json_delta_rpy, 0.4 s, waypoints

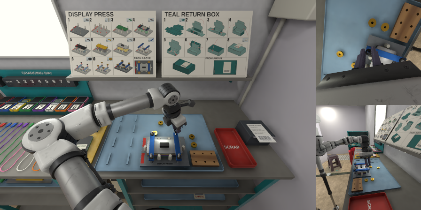R 664 -90 99, 13 -23 -96, -87 -50 0, 18. Base. Head 0 38. Camera 256 0 562, 79 0 -62, 0 -100 0

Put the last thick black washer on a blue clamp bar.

{"arm": {"position": {"x": 0.1, "y": 0.1, "z": -5.2}, "grip": 0.11}, "base": {"forward": -0.2, "left": 0.1, "turn_left": 0.0}}
